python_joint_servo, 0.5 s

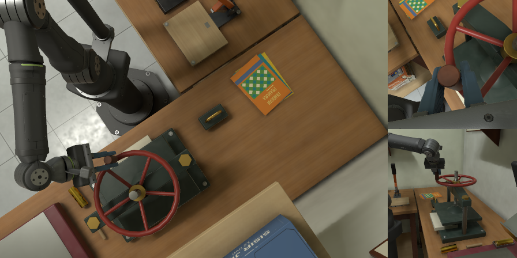R joints -12 0 98 44 93 76, 312 221 344, -29 65 -70, 91 41 0, 24. Camera 253 457 1328, -7 -2 -100, -18 98 0
arm.servo_j([-0.211, 0.006, 1.703, 0.771, 1.619, 1.327])
arm.gripper.move(0.024)

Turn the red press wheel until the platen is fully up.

arm.servo_j([-0.209, 0.006, 1.703, 0.770, 1.620, 1.326])
arm.gripper.move(0.048)
